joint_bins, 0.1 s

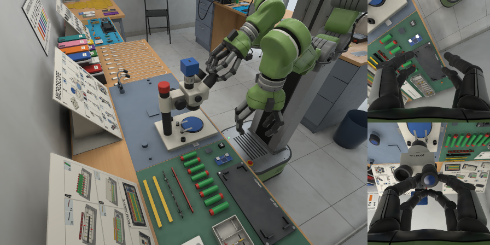R joints -49 3 58 71 108 116 87, 547 125 279, 74 0 -68, 1 100 1, 29, tips 18 -20 146, 18 25 146, -18 3 146, -18 -6 145. L joints 18 4 79 36 104 165 56, 526 344 200, 0 0 -100, -86 50 1, 59, tips 18 38 147, 18 -37 147, -18 -38 147, -18 38 147. Torso joints 690. Base. Camera 892 616 614, -31 -65 -70, -90 43 0

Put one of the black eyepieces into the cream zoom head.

128 128 128 128 128 128 128 33 128 122 130 128 137 131 128 137 132 128 119 131 128 128 128 128 128 128 128 119 128 128 128 128 128 128 128 128 128 128 128 128 128 128 128 128
